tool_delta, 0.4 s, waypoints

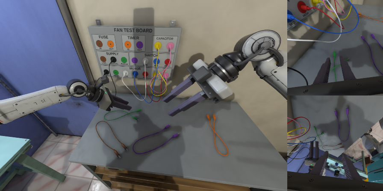R 93 269 262, -64 77 1, 17 15 -97, 49. L -90 416 408, 62 71 33, 48 0 -88, 33. Base. Head 0 40. Camera 502, 0 64 77, 100 0 0

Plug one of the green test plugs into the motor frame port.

R519521528493489519500 L502497529501500500500 B500500500
